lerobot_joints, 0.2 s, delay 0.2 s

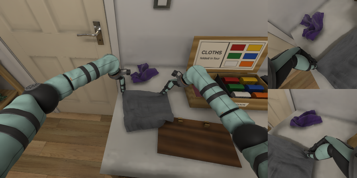R joints 58 27 -26 59 85 -83 62, 629 -111 44, -33 56 -76, 92 1 -40, 0, tips 14 36 105, 18 42 105, 4 36 105. L joints 76 32 -63 55 95 -80 64, 629 115 43, -40 -17 -90, -91 0 40, 0, tips 12 -38 104, 19 -42 106, 2 -38 105. Torso joints 220. Base. Head 5 38. Camera 161 7 563, 68 7 -73, 9 -100 -1
{"right_j1.pos": 58.1, "right_j2.pos": 26.6, "right_j3.pos": -26.1, "right_j4.pos": 59.4, "right_j5.pos": 85.0, "right_j6.pos": -83.3, "right_j7.pos": 61.6, "right_grip.pos": 0, "right_thumb_x.pos": 13.7, "right_thumb_y.pos": 36.1, "right_thumb_z.pos": 104.6, "right_index_x.pos": 18.5, "right_index_y.pos": 41.5, "right_index_z.pos": 105.3, "right_middle_x.pos": 4.2, "right_middle_y.pos": 36.2, "right_middle_z.pos": 105.0, "left_j1.pos": 76.4, "left_j2.pos": 31.9, "left_j3.pos": -62.7, "left_j4.pos": 54.6, "left_j5.pos": 95.5, "left_j6.pos": -80.4, "left_j7.pos": 64.2, "left_grip.pos": 0, "left_thumb_x.pos": 11.8, "left_thumb_y.pos": -37.8, "left_thumb_z.pos": 104.1, "left_index_x.pos": 18.6, "left_index_y.pos": -42.1, "left_index_z.pos": 105.5, "left_middle_x.pos": 2.3, "left_middle_y.pos": -38.2, "left_middle_z.pos": 104.8, "t1.pos": 220.1, "forward.pos": 0.0, "left.pos": 0.0, "turn_left.pos": 0.0, "pan.pos": 5.0, "tilt.pos": 38.1}

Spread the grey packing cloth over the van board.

{"right_j1.pos": 62.5, "right_j2.pos": 23.4, "right_j3.pos": -26.3, "right_j4.pos": 47.9, "right_j5.pos": 83.7, "right_j6.pos": -80.3, "right_j7.pos": 55.1, "right_grip.pos": 0, "right_thumb_x.pos": 16.7, "right_thumb_y.pos": 63.4, "right_thumb_z.pos": 89.9, "right_index_x.pos": 14.3, "right_index_y.pos": 21.3, "right_index_z.pos": 94.6, "right_middle_x.pos": 4.9, "right_middle_y.pos": 28.2, "right_middle_z.pos": 99.1, "left_j1.pos": 77.8, "left_j2.pos": 25.9, "left_j3.pos": -61.5, "left_j4.pos": 41.2, "left_j5.pos": 95.6, "left_j6.pos": -78.1, "left_j7.pos": 55.9, "left_grip.pos": 0, "left_thumb_x.pos": 15.9, "left_thumb_y.pos": -64.3, "left_thumb_z.pos": 89.7, "left_index_x.pos": 15.0, "left_index_y.pos": -21.3, "left_index_z.pos": 94.6, "left_middle_x.pos": 4.4, "left_middle_y.pos": -29.3, "left_middle_z.pos": 99.6, "t1.pos": 220.2, "forward.pos": 0.0, "left.pos": -0.1, "turn_left.pos": 0.0, "pan.pos": 5.0, "tilt.pos": 38.0}
